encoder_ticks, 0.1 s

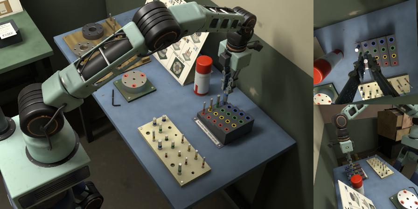R joints 15 55 24 66 -21 63 10, 658 -19 134, -1 1 -100, 0 -100 -1, 12. Torso joints 399. Base. Camera -52 -704 1080, 35 58 -74, 85 -52 -1
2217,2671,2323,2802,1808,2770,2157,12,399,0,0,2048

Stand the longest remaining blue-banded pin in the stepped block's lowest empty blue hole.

2204,2726,2313,2740,1800,2765,2147,0,399,0,0,2048
